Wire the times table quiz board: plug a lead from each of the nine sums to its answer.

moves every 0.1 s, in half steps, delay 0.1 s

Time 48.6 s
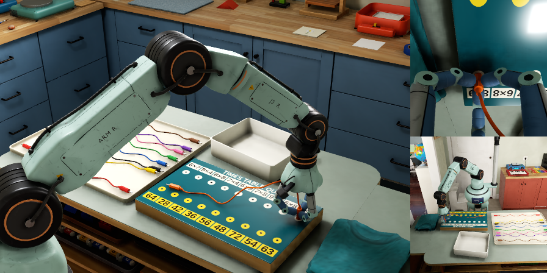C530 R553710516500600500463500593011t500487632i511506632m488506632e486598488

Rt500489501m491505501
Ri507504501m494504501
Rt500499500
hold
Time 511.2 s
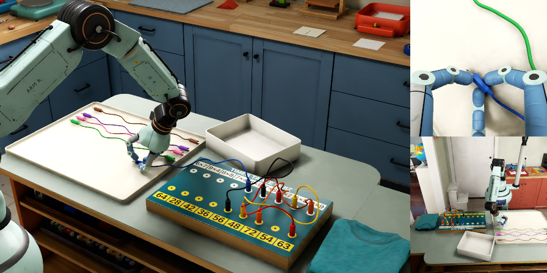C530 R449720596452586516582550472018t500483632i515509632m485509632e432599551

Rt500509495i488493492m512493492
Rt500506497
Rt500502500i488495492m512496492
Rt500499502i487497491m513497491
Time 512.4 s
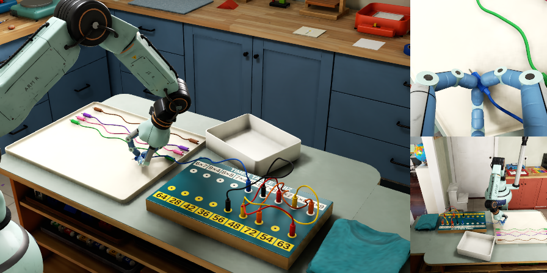C530 R449715596452586516582550472010t500489629i512505631m487505631e431596550

hold
Ri490499493m510498493
hold
Rt500500499
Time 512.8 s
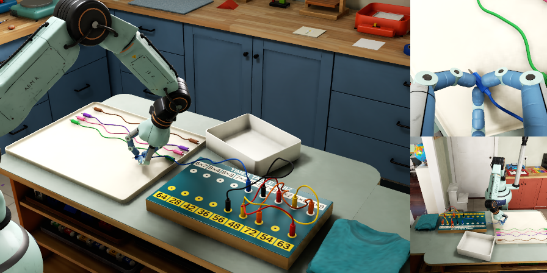C530 R449715596452586516582550472011t500487631i512506630m488506630e431596550

hold
Rt500501499m511498493
Rt500502499i488498492m513498492
Rt500503499i487497491m513497491
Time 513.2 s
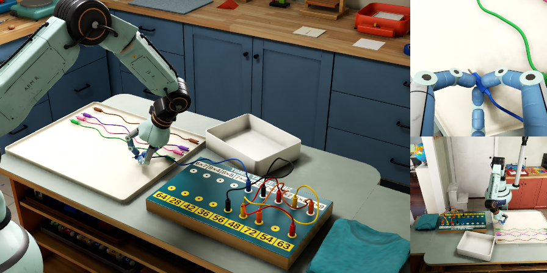C530 R449715596452586516582550472011t500487630i512506630m488506630e431596550

Rm514497491
hold
Rt500501500i487498491m513498491
Rt500500501i488498492m512498492
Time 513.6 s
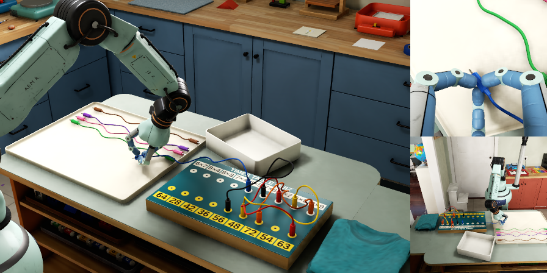C530 R449715596452586516582550472010t500488629i512506630m488506630e431596550

hold
Rt500499501i488499492
hold
Ri489499493
Ri488498492
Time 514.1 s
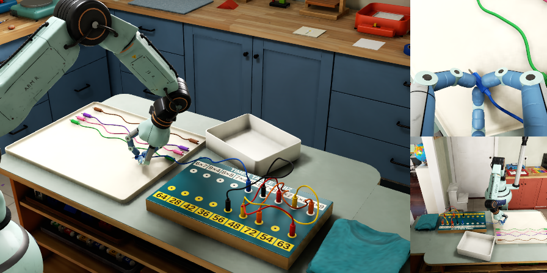C530 R449715596452586516582550472011t500487630i512507630m488506630e431596550

Rm513498491
hold
hold
R502490499503496496500
R503478496508492493500m514498491
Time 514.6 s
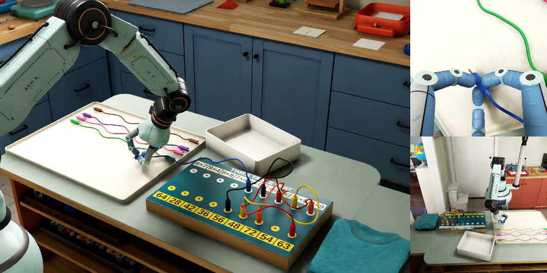C530 R449715596452586516582550472011t500487630i512507630m488506630e431596550

R503462489516484487500
R510446481525474479500
R520432466533464468500i488499492m513498491
R532432453536456462500
